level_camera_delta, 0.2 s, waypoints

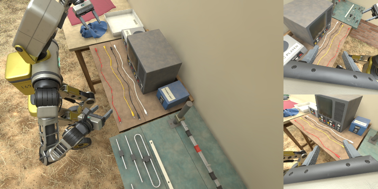R -143 729 327, 40 46 79, 92 -23 -33, 75. L -252 614 841, 55 64 -53, -73 7 -68, 75. Base. Camera 1732, 6 86 50, 100 -7 0

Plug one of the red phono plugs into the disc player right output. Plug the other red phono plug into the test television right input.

R516541506489498497493 L494522509510503508493 B500500500
